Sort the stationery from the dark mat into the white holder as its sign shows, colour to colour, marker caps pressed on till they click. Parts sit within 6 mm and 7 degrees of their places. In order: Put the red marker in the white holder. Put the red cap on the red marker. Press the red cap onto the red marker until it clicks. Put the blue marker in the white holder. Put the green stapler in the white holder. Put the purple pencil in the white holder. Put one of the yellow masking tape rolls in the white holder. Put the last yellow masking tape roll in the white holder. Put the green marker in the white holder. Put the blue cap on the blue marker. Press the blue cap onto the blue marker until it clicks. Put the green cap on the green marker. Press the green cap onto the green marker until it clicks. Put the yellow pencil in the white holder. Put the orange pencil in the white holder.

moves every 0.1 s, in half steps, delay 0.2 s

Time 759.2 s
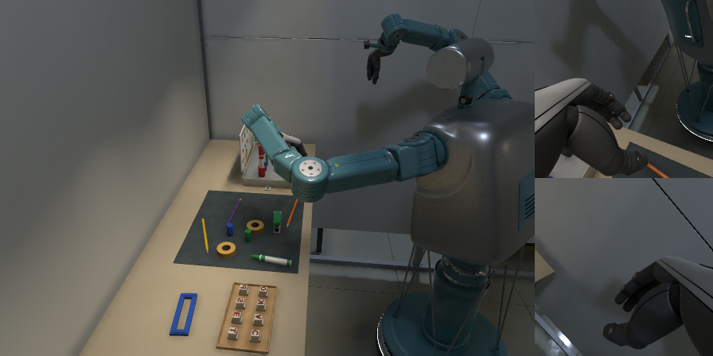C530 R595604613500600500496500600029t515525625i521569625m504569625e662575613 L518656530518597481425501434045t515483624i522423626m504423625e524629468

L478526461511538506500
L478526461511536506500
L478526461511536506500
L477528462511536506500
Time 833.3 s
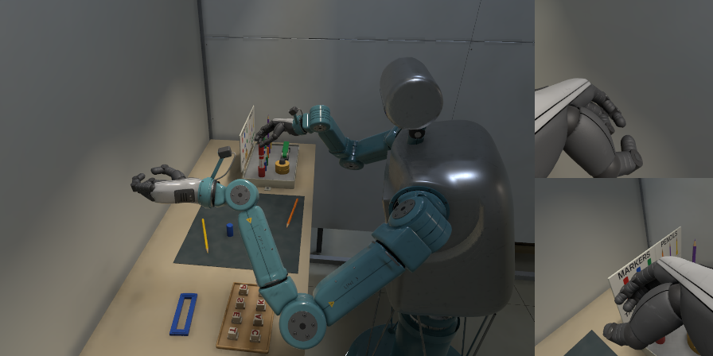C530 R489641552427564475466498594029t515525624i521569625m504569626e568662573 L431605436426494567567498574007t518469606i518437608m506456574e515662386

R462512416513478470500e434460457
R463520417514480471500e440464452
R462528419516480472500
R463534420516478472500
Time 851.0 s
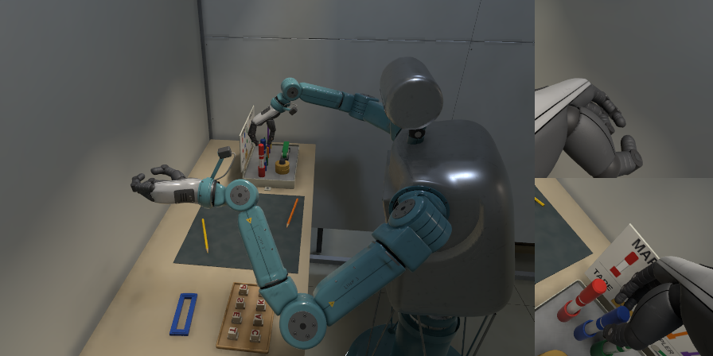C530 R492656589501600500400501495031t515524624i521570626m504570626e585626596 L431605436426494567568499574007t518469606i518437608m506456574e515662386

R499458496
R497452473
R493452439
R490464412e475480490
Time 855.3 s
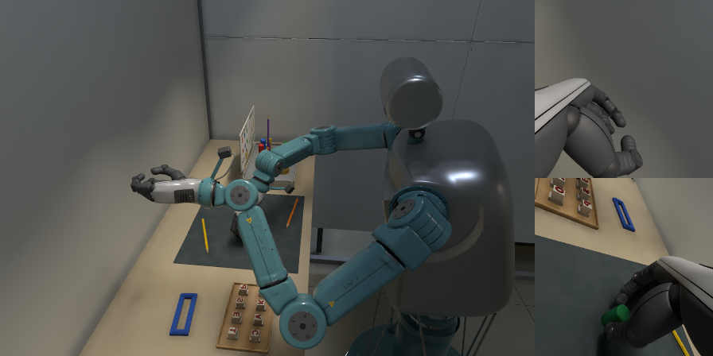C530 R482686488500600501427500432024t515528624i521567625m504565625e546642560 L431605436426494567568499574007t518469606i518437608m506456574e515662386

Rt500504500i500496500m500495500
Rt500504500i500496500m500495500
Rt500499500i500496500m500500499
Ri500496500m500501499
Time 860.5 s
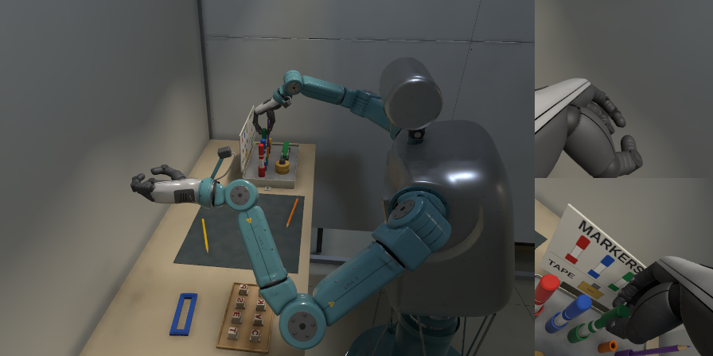C530 R493652600499600502404499529013t515532624i521561625m504559625e587623597 L431605436426494567568499574007t518469606i518437608m506456574e515662386

R500524500
R500518500
hold
hold
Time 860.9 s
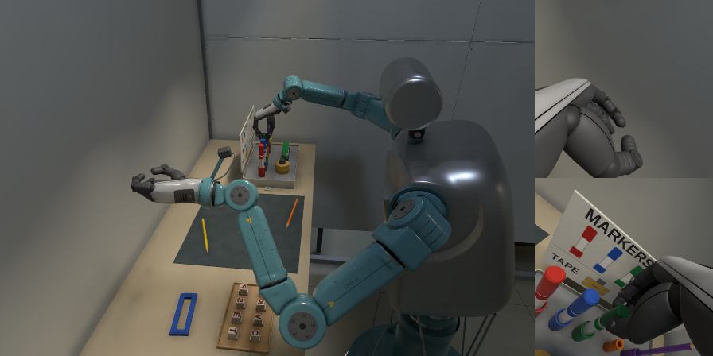C530 R493656600500600502404499529013t515532624i521561625m504559625e587625597 L431605436426494567568499574007t518469606i518437608m506456574e515662386

hold
Rt500504499i500499499m500498499
R500498500t500499500i500499500m500499500
R500496500i500501500m500501500
R500494500t500499500i500502500m500502500
R500484500t500498500i500503500m500503500
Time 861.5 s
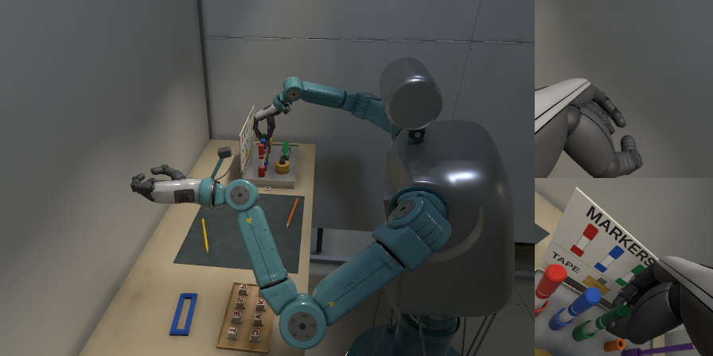C530 R493656600500600502404499529015t515531625i522561625m504560625e587625597 L431605436426494567568499574007t518469606i518437608m506456574e515662386

R500476500t500497500i500503500m500503500
R501470499497500500500t500493500i500507500m500508500
R507472499t500495500i500505500
R518480500
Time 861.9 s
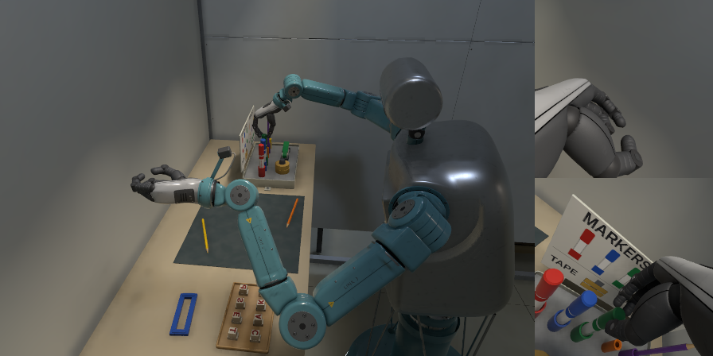C530 R493653600499600501404499529020t515528625i522565625m504563625e587624597 L431605436426494567568499574007t518469606i518437608m506456574e515662386

R528492501i500501500
R527502503
R518510502
R510520499
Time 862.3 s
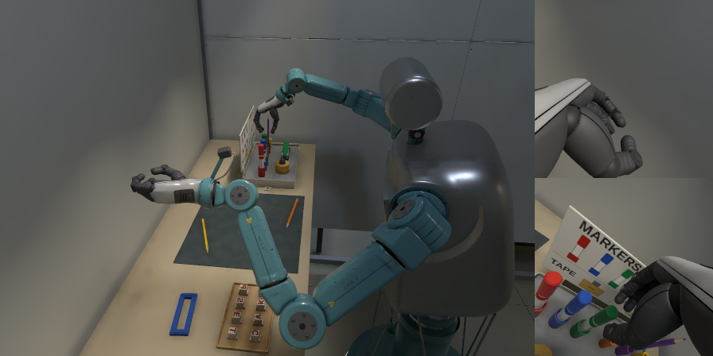C530 R498649600499600500404499529030t515524625i522569625m504569625e591623598 L431605436426494567568499574007t518469606i518437608m506456574e515662386

R504528499
R503530500
R504536502i499502501
R504538502
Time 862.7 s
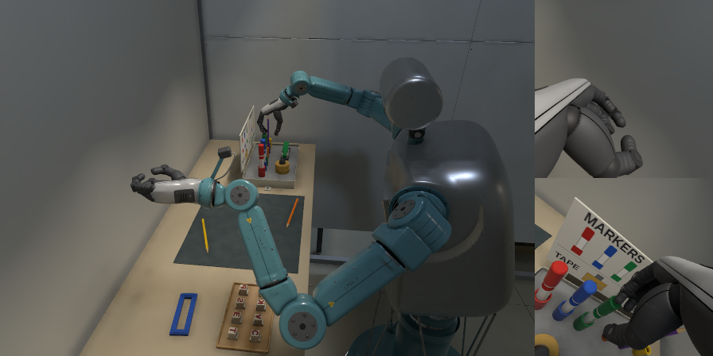C530 R499651600498600500404498529029t515524625i522568624m504569625e593624599 L431605436426494567568499574007t518469606i518437608m506456574e515662386

Ri499505502
R504536504
R504534504i500506503
R501520504i500507503e493494498
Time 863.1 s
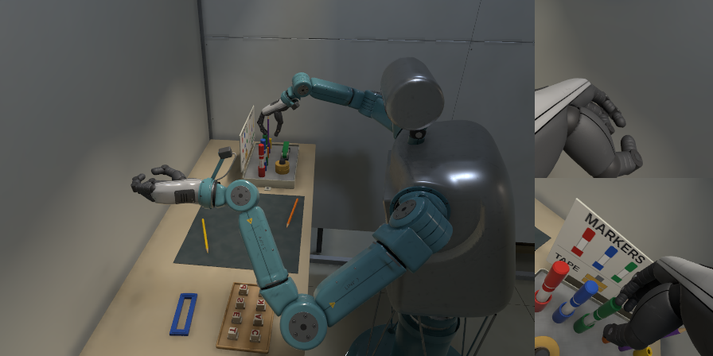C530 R499652599495600500404496529029t515524625i521566624m504569625e594624599 L431605436426494567568498574007t518469606i518437608m506456574e515662386

R500504503i501507503
R496496501
R490490501
R477492499
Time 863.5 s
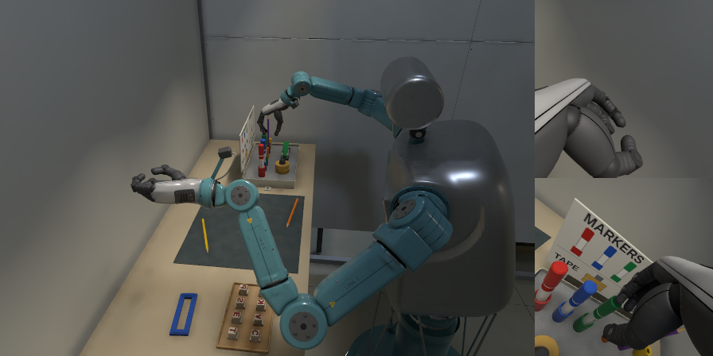C530 R499651600498600500404498529031t515524625i521572627m504569625e593623599 L431605436426494567568499574007t518469606i518437608m506456574e515662386

R468498497i500497499
R472516499i500496498
R484528501
R497532503
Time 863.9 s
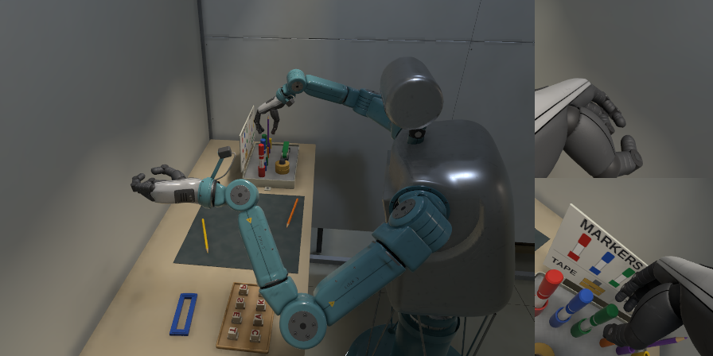C530 R494650600500600500404500529032t515524625i521572627m504569625e587623597 L431605436426494567568498574007t518469606i518437608m506456574e515662386

R500530500
R500518500
hold
hold
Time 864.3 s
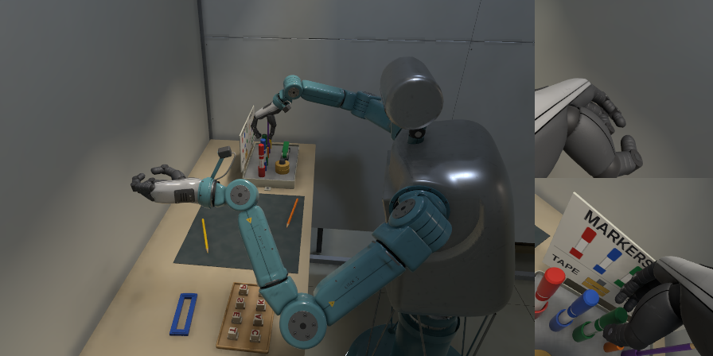C530 R493657600500600500404500529031t515524625i521570625m504569625e587625597 L431605436426494567568499574007t518469606i518437608m506456574e515662386

hold
hold
hold
hold
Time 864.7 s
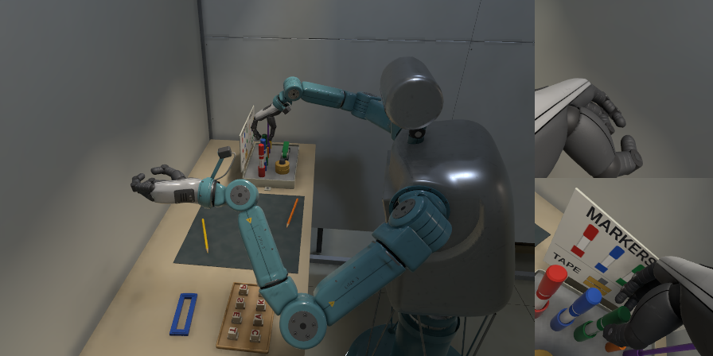C530 R493657600500600500404500529031t515524625i521570625m504569625e587625597 L431605436426494567568499574007t518469606i518437608m506456574e515662386

hold
hold
Rt500503500i500498500m501497500
Rt500505500i500496500m501495500
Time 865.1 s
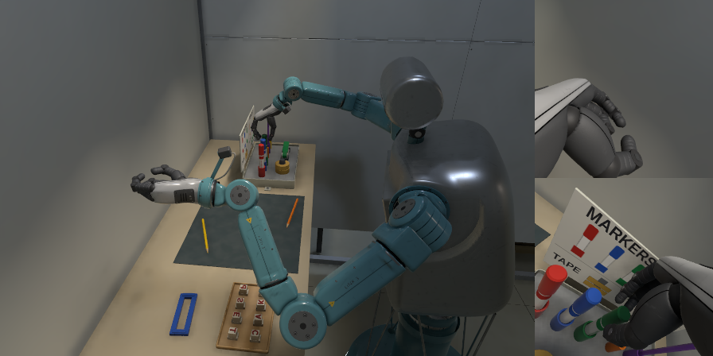C530 R493657600500600500404500529031t515524625i521570625m504569625e587625597 L431605436426494567568499574007t518469606i518437608m506456574e515662386

Rt500505500i500496500
Rt500505500i500496500m500495500
Rt500505500i500496500m500495500
Rt500504500i500496500m500495500
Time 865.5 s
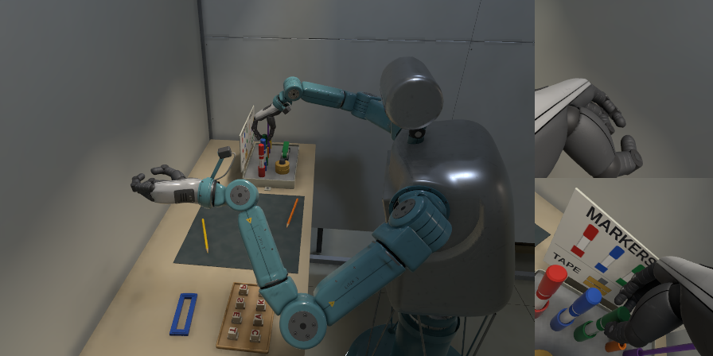C530 R493657600500600500404500529022t515529625i521566625m504565625e587625597 L431605436426494567568499574007t518469606i518437608m506456574e515662386

Rt500505500i500496500m500495500
Rt500500499i500495500m500501500
Ri500495500m500501499
Rt500503499i499500500m500498499
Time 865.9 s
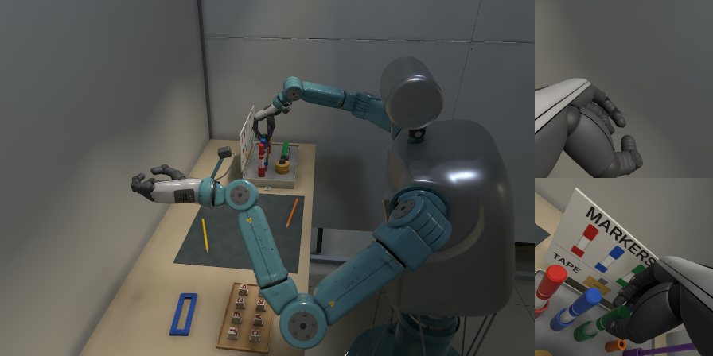C530 R493657600500600500404499529015t515532625i521561625m504561626e587625597 L431605436426494567568499574007t518469606i518437608m506456574e515662386

Rt500509498i499499499m500496499
Rt501510498i500498499
Rt500508499
R500498500i500496499m500496499
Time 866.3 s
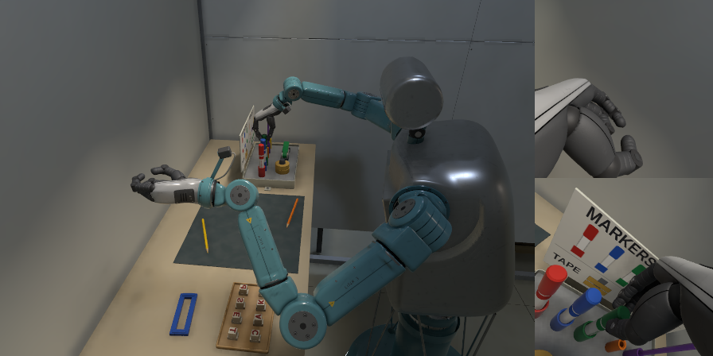C530 R493657600500600500404500529014t515532624i521561625m504561626e587625597 L431605436426494567568498574007t518469606i518437608m506456574e515662386

R500494500t500508498i499495498
R500492500m500495498
R500492500t501509497
hold
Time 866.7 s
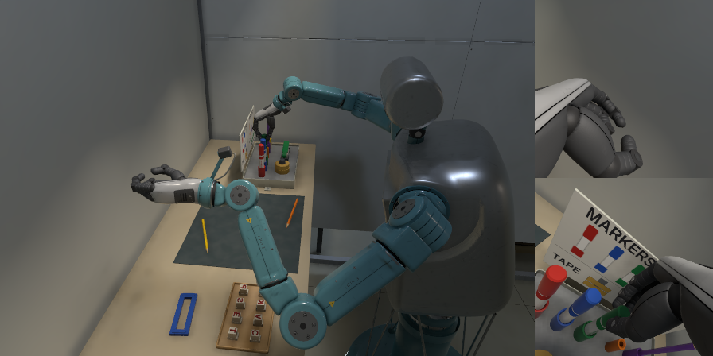C530 R493656600500600500404500529013t515533625i521560625m504561626e587625597 L431605436426494567568499574007t518469606i518437608m506456574e515662386

R500498500
hold
hold
Rt500510497
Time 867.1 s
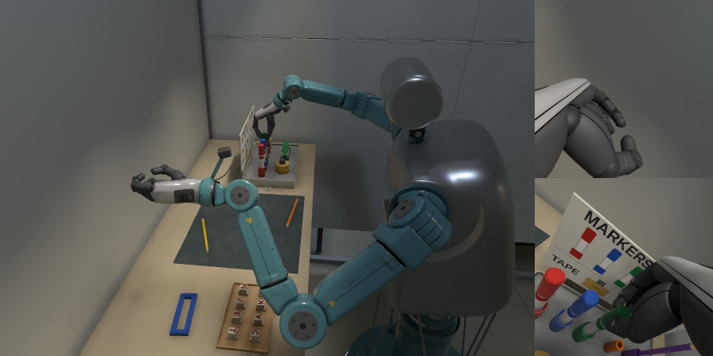C530 R493655600500600500404500529013t515533624i521560625m504560625e587625597 L431605436426494567568499574007t518469606i518437608m506456574e515662386

hold
Ri500495498
Rm500495498
Ri500494498
R500504500i500494499
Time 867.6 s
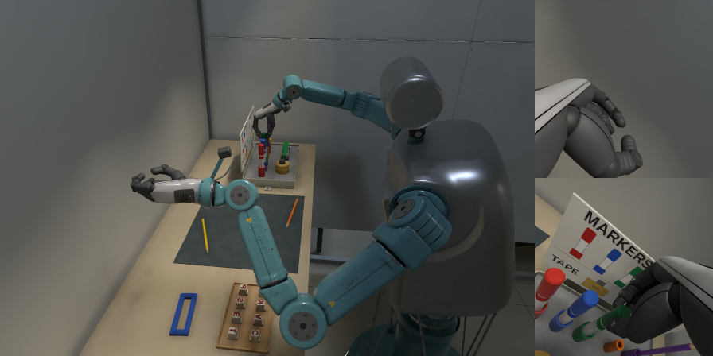C530 R493655600500600500404500529012t515533624i521560625m504560625e587625597 L431605436426494567568499574007t518469606i518437608m506456574e515662386

R500508500t500511497
R500510500
R500508500m501494498
hold
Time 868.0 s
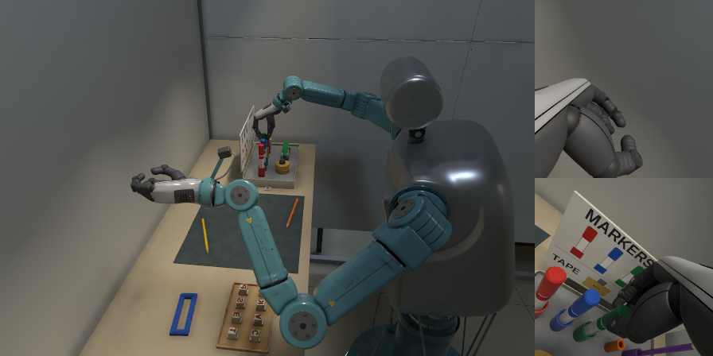C530 R493656600500600500404500529012t515533624i521560625m503560625e587625597 L431605436426494567568499574007t518469606i518437608m506456574e515662386

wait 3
Rt500506499i500497499m500497499
R500500500t500501500i500499500m500499500
Rt500499500i500501500m500501500
Rt500499500i500502500m500502500
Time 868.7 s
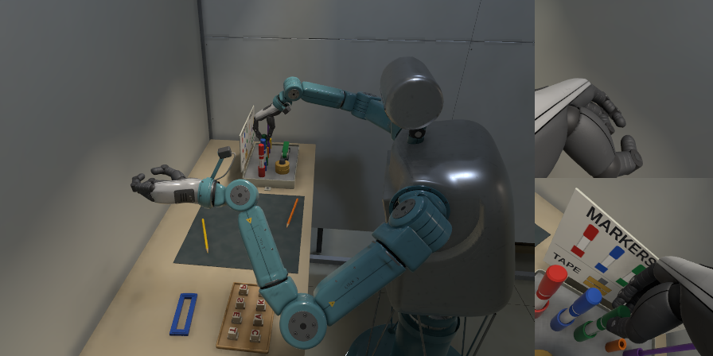C530 R493657600500600500404499529013t515532625i522560625m504560626e587625597 L431605436426494567568498574007t518469606i518437608m506456574e515662386

Rt500498500i500503500m500503500
Rt500498500i500503500m500503500
Rt500493500i500507500m500508500
Ri500507500
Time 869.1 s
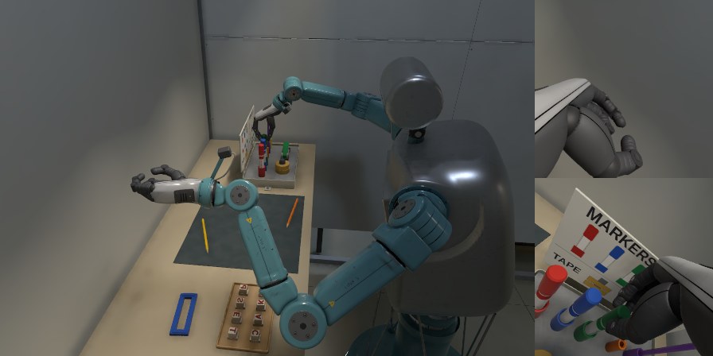C530 R493657600500600500404500529018t515530625i522563625m504563626e587625597 L431605436426494567568498574007t518469606i518437608m506456574e515662386

hold
hold
hold
hold
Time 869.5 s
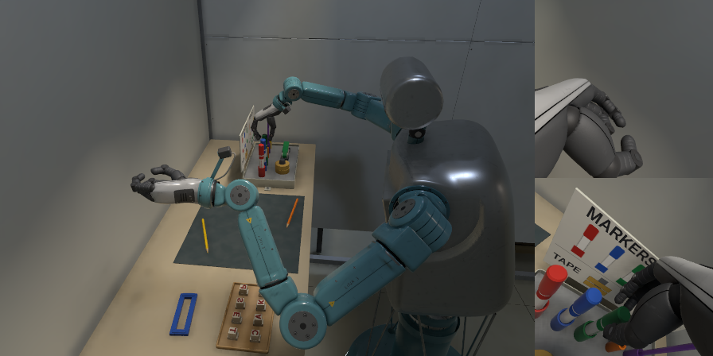C530 R493657600500600500404500529031t515524625i522570626m504570626e587625597 L431605436426494567568499574007t518469606i518437608m506456574e515662386

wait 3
R500498500
R500494500
R500486500
R501474499
R502458496
R507444481
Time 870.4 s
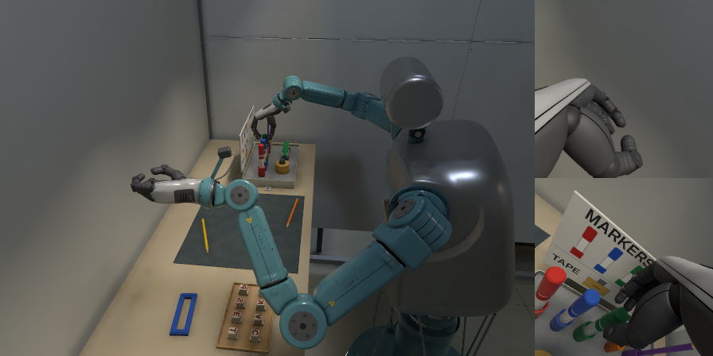C530 R493655600500600500404499529031t515524625i522570626m504570626e587624597 L431605436426494567568499574007t518469606i518437608m506456574e515662386

R517436450
R518440422500496500500e497474500
R509456406500490500500e489476497
R493472399499484499500
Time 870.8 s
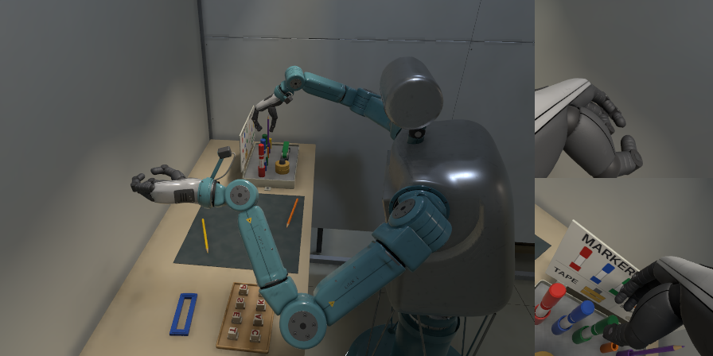C530 R496641590499600500404499528031t515524625i522570626m504570626e586620597 L431605436426494567568499574007t518469606i518437608m506456574e515662386

R474486397499480499500
R460498402500478500500
R444508408500478500500
R434516414500478500500
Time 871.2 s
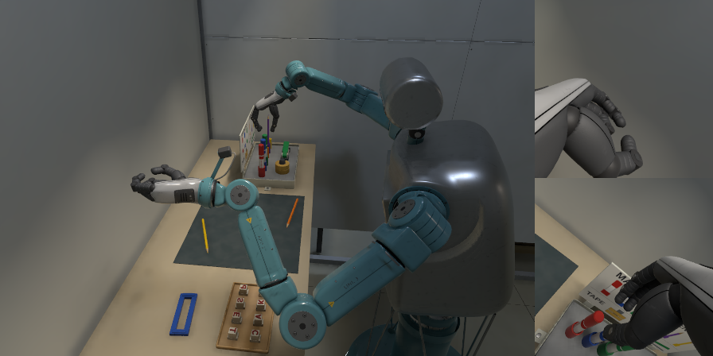C530 R493638571500600500401500517031t515524625i522570626m504570626e577618593 L431605436426494567567499574007t518469606i518437608m506456574e515662386

R425522422500478500500
R424524434500480500500e433502453
R426524445499480501500e442502453
R441520461499484501500
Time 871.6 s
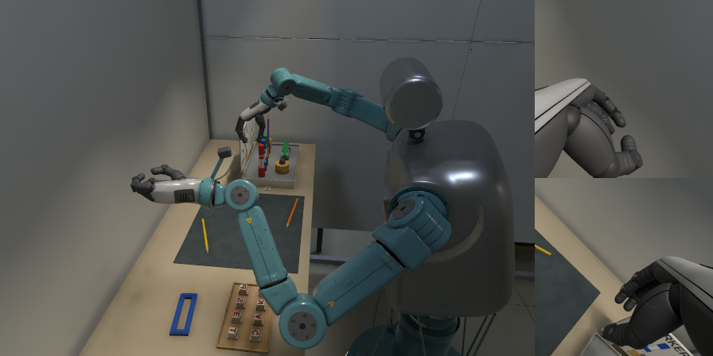C530 R479641554500600501400500501031t515524625i522570626m504570626e562619584 L431605436426494567567498574007t518469606i518437608m506456574e515662386

R470512481
hold
hold
hold
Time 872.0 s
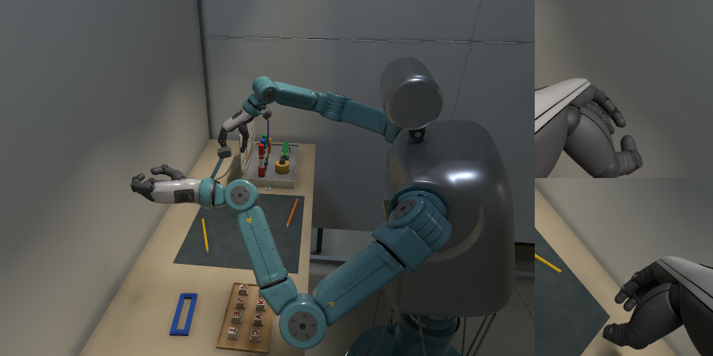C530 R469645547500600500400500492031t515524625i522570626m504570626e556619578 L431605436426494567567498574007t518469606i518437608m506456574e515662386

hold
Rt500497500i499504501m500497498
Rt500487501i498516502m501484487
Rt500474500i495527500m502474468
Rt501469498i495529497m502478459
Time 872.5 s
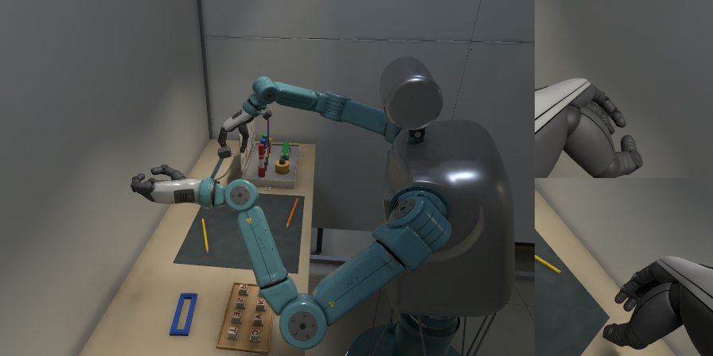C530 R470644547500600500400500492033t515522625i521572626m504568624e556619578 L431605436426494567568499574007t518469606i518437608m506456574e515662386

Rt501476497i496520496m502490464
Rm501498483
Rm500499494
Rm500501497
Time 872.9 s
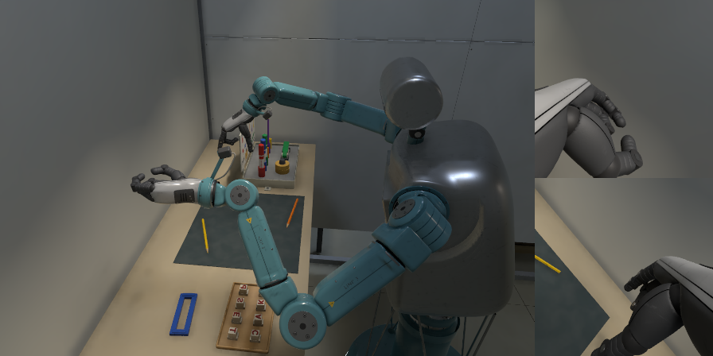C530 R470644547500600500400500492068t515490624i516604624m506543579e556619578 L431605436426494567568499574007t518469606i518437608m506456574e515662386

Rm500501497
hold
hold
hold
R486518470500498500500t500510502i500488502
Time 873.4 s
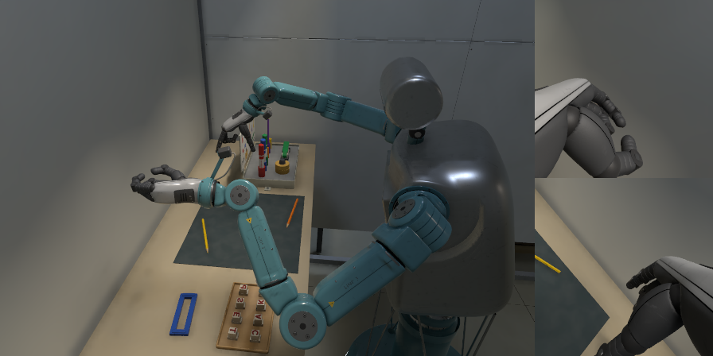C530 R470644547500600500400500493072t516487623i515606624m506544574e556619578 L431605436426494567568499574007t518469606i518437608m506456574e515662386

R475536439500496500500t500516501i500483499
R470548419500494500500t500515499i500484496
R469548418500494500500t500511494i500488488
R468550416500494500500t499509489i500488485
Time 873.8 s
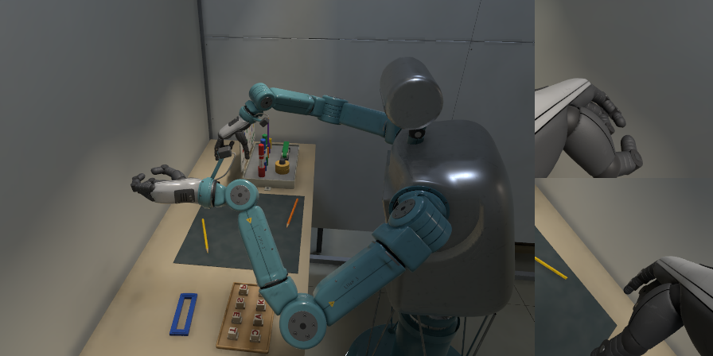C530 R466650536500600500401500490049t516502624i516589623m506544574e551622573 L431605436426494567567498574007t518469606i518437608m506456574e515662386

R469550415500494500500t500511484i501489488e462514446
R470552416501494501500t500510487i501490494
R469550418501492501500t501512492i501491498
R469554418500492500500t501510498i501490500
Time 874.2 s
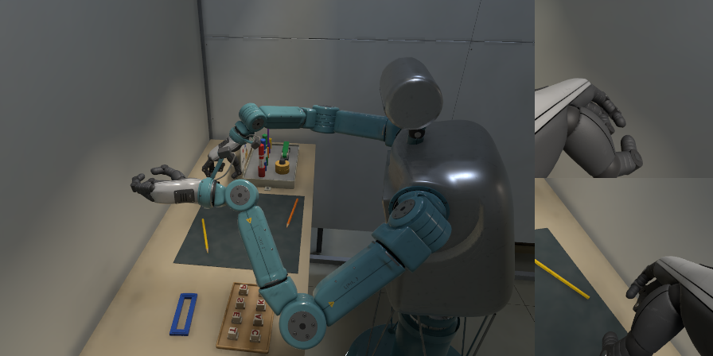C530 R459661519500600500401500486029t516515609i516574608m506544574e544625561 L431605436426494567567498574007t518469606i518437608m506456574e515662386

R469554418499494501500t502511500i501495500
R470556422499494501500t501508500i500496500
R471558423500494500500t500504500i500499500e480516421
R475560434501494501500t499495499i500496499m500500499e485508427
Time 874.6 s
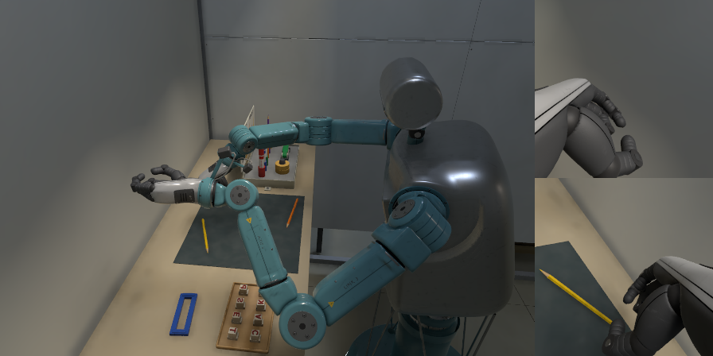C530 R453673501500600500402500480012t517528607i517566608m506544574e538631546 L431605436426494567567498574007t518469606i518437608m506456574e515662386

R480554448t500496500i500499500m499500500e490508439
R489534472499498501500t501502500i500499500m500500501e495508464
Rt501504500m500500501
hold
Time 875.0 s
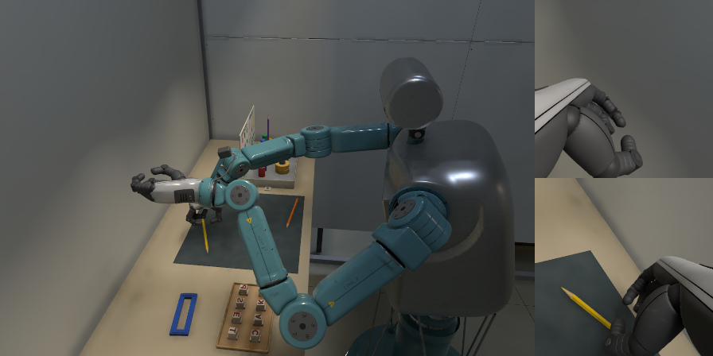C530 R449683490500600500403500477012t517526607i518564608m506544574e535632533 L431605436426494567567498574007t518469606i518437608m506456574e515662386

Rt500501499i501498499m500500499
Rt500501500i500499500m500501500
R500512500i500498499m500500499
R499530501i500501500m500500501
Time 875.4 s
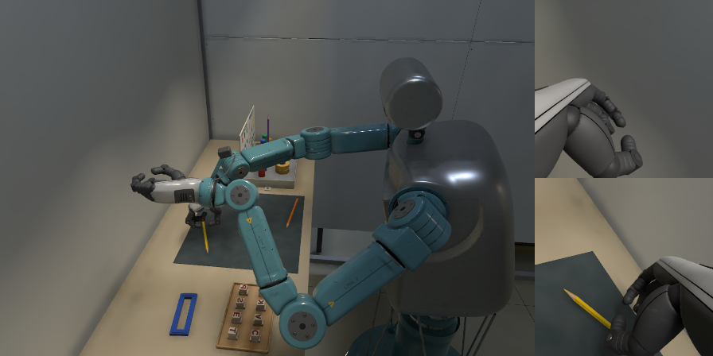C530 R449683490500600500403500477009t518530606i518563607m506544574e535632533 L431605436426494567568499574007t518469606i518437608m506456574e515662386

R499542501i500501500
R499542501
R499536501
R499528501
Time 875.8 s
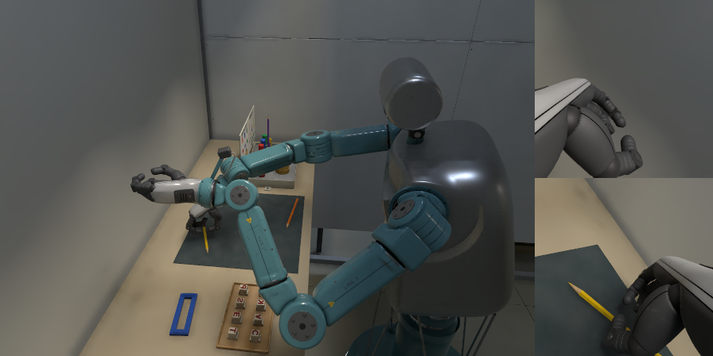C530 R449691490500600500403500477008t518530606i518563607m506544575e536636531 L431605436426494567568498574007t518469606i518437608m506456574e515662386

R500520500
R500514500
R500510500
hold
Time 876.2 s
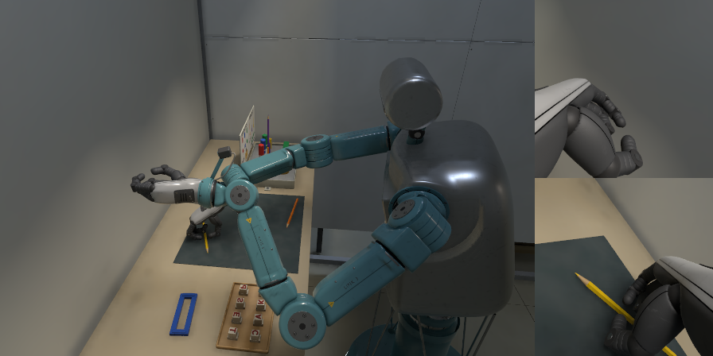C530 R448695491500600500403500477008t518530606i518564607m506544575e536639530 L431605436426494567568499574007t518469606i518437608m506456574e515662386

R500504500501500499500
hold
hold
R501504501500500500500t500503500i500498501
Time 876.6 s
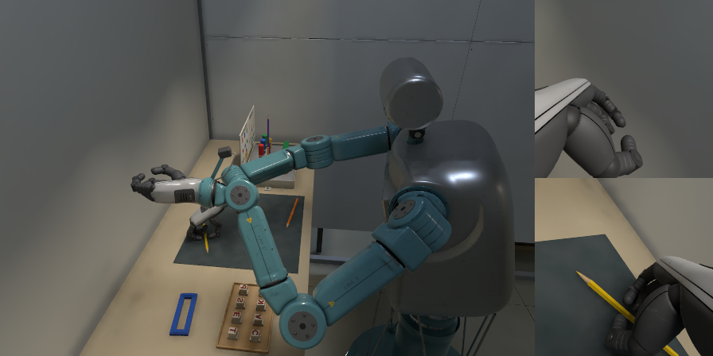C530 R448696491500600500403500477008t518530606i518563607m506544575e536639529 L431605436426494567568499574007t518469606i518437608m506456574e515662386

Rt500505500i500496501
hold
Ri500495500
Rt500502500i501495500
